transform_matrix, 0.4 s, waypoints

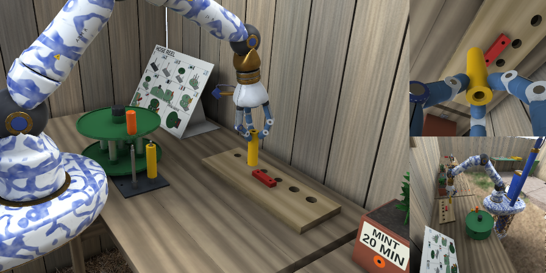R 602 -101 193, 15 -7 -99, 98 10 14, 21, tips 0 -18 146, 18 10 146, -15 9 146. Base. Camera -22 -800 613, 50 75 -42, 84 -55 2
matrix: -0.089 0.985 0.148 0.602 0.993 0.100 -0.067 -0.101 -0.081 0.141 -0.987 0.193; gripper: 0.021; thumb: 0.000 -0.018 0.146; index: 0.018 0.010 0.146; middle: -0.015 0.009 0.146
base: 0.000 0.000 0.000

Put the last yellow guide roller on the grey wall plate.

matrix: 0.121 0.986 0.111 0.521 0.990 -0.112 -0.083 -0.043 -0.069 0.120 -0.990 0.220; gripper: 0.006; thumb: 0.000 -0.004 0.139; index: 0.000 0.000 0.136; middle: 0.003 -0.002 0.136
